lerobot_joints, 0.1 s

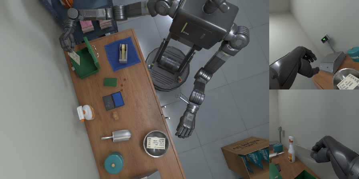R joints 17 51 39 56 104 -69 -36, 460 -643 1102, 64 55 -53, 75 -30 59, 0, tips 16 42 124, 20 53 125, 4 53 124, -12 51 121, -28 50 109. L joints 30 -2 -8 109 -14 -55 13, 617 163 1152, 75 4 -66, -66 -5 -75, 26, tips 15 -26 124, 21 -67 125, 4 -68 125, -12 -68 121, -28 -70 110. Torso joints 381. Camera 635 -110 2155, -12 -6 -99, -45 89 0
{"right_j1.pos": 17.4, "right_j2.pos": 51.4, "right_j3.pos": 39.3, "right_j4.pos": 55.7, "right_j5.pos": 103.6, "right_j6.pos": -69.1, "right_j7.pos": -36.2, "right_grip.pos": 0, "right_thumb_x.pos": 15.6, "right_thumb_y.pos": 42.1, "right_thumb_z.pos": 123.6, "right_index_x.pos": 20.3, "right_index_y.pos": 52.9, "right_index_z.pos": 125.3, "right_middle_x.pos": 3.9, "right_middle_y.pos": 52.5, "right_middle_z.pos": 124.5, "right_ring_x.pos": -12.1, "right_ring_y.pos": 51.2, "right_ring_z.pos": 121.0, "right_little_x.pos": -27.7, "right_little_y.pos": 49.8, "right_little_z.pos": 109.2, "left_j1.pos": 30.0, "left_j2.pos": -2.0, "left_j3.pos": -8.5, "left_j4.pos": 109.0, "left_j5.pos": -14.1, "left_j6.pos": -54.7, "left_j7.pos": 12.8, "left_grip.pos": 27, "left_thumb_x.pos": 15.0, "left_thumb_y.pos": -26.1, "left_thumb_z.pos": 124.5, "left_index_x.pos": 21.1, "left_index_y.pos": -67.4, "left_index_z.pos": 125.4, "left_middle_x.pos": 4.0, "left_middle_y.pos": -67.6, "left_middle_z.pos": 125.0, "left_ring_x.pos": -12.0, "left_ring_y.pos": -68.0, "left_ring_z.pos": 121.5, "left_little_x.pos": -28.0, "left_little_y.pos": -69.7, "left_little_z.pos": 109.5, "t1.pos": 381.0}

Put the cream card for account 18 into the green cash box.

{"right_j1.pos": 20.7, "right_j2.pos": 50.2, "right_j3.pos": 40.3, "right_j4.pos": 44.3, "right_j5.pos": 105.9, "right_j6.pos": -73.1, "right_j7.pos": -48.1, "right_grip.pos": 0, "right_thumb_x.pos": 17.0, "right_thumb_y.pos": 56.5, "right_thumb_z.pos": 117.6, "right_index_x.pos": 20.0, "right_index_y.pos": 42.1, "right_index_z.pos": 121.4, "right_middle_x.pos": 4.1, "right_middle_y.pos": 50.0, "right_middle_z.pos": 123.2, "right_ring_x.pos": -11.9, "right_ring_y.pos": 50.0, "right_ring_z.pos": 120.4, "right_little_x.pos": -27.5, "right_little_y.pos": 49.5, "right_little_z.pos": 109.1, "left_j1.pos": 29.9, "left_j2.pos": -2.0, "left_j3.pos": -8.4, "left_j4.pos": 109.0, "left_j5.pos": -14.1, "left_j6.pos": -54.7, "left_j7.pos": 12.8, "left_grip.pos": 27, "left_thumb_x.pos": 14.9, "left_thumb_y.pos": -26.2, "left_thumb_z.pos": 124.5, "left_index_x.pos": 21.1, "left_index_y.pos": -67.5, "left_index_z.pos": 125.3, "left_middle_x.pos": 4.0, "left_middle_y.pos": -67.6, "left_middle_z.pos": 124.9, "left_ring_x.pos": -12.0, "left_ring_y.pos": -68.1, "left_ring_z.pos": 121.4, "left_little_x.pos": -27.9, "left_little_y.pos": -69.8, "left_little_z.pos": 109.5, "t1.pos": 381.0}
